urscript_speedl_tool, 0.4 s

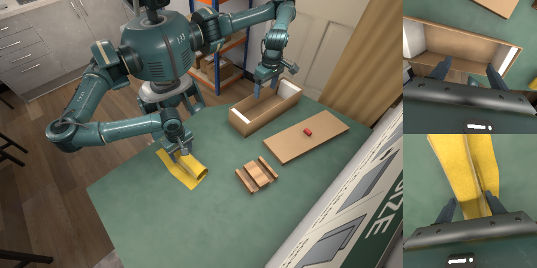R -137 657 409, 1 100 0, -78 0 -63, 69. L 211 539 620, 0 100 0, -82 0 -57, 80. Base. Camera 700, -7 79 61, 100 9 0

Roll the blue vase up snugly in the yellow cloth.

speedl(in_tool([0.000, 0.000, 0.000, 0.00, 0.00, 0.00]), a=5) # right
rq_move(110) # right
speedl(in_tool([0.000, 0.000, 0.000, 0.00, 0.00, 0.00]), a=5) # left
rq_move(69) # left
set_base([0.000, 0.000, 0.000])
